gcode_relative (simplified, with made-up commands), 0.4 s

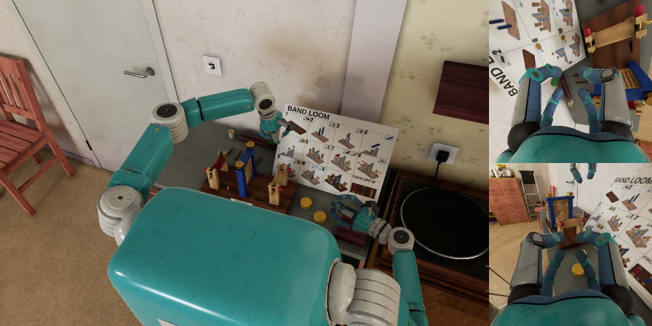R 440 -170 178, 41 91 -6, 63 -33 -71, 29, tips 0 -21 123, 21 0 123, 0 21 123, -21 0 123. L 614 88 261, 28 -12 -95, -89 -39 -22, 39, tips 0 26 123, 26 0 123, 0 -26 123, -26 0 123. Base. Camera -297 -219 1125, 62 31 -72, 36 -93 -8

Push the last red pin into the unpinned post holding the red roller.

T1 G91 G1 X0.0 Y0.0 Z0.0 A0.0 B0.0 C0.0 S29.4
T2 G91 G1 X-0.1 Y-0.4 Z0.2 A0.0 B0.0 C0.0 S39.3
M100 (base) -8.6 11.1 -12.9
